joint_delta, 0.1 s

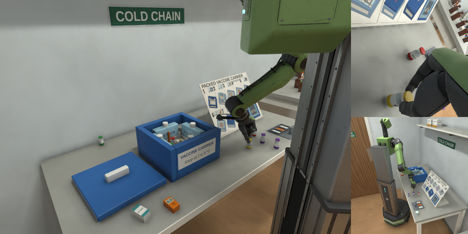R joints -48 28 104 -90 121, -4 -387 53, -31 13 -94, -39 -92 0, 6, tips 15 31 124, 16 62 125, 6 44 70, -10 40 62. Torso joints 909. Base. Camera 231 529 548, 11 -92 -39, -99 -10 -4

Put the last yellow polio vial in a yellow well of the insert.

R485516544474496494t501511497i502491497m500500498r500500498 B500500500
